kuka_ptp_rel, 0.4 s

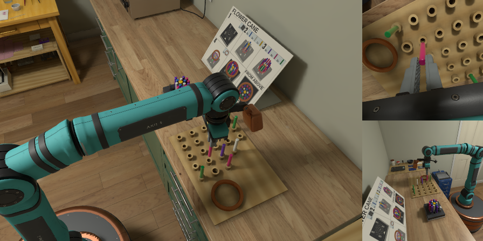R joints -10 2 88 0 91 10, 664 101 149, 0 0 -100, 0 100 0, 11. Camera 444 -363 861, 15 62 -77, 97 -24 0

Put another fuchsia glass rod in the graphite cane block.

PTP_REL {A1 -5.73, A2 1.96, A3 -7.16, A4 0.00, A5 5.21, A6 5.72}
GRIP(0.0)
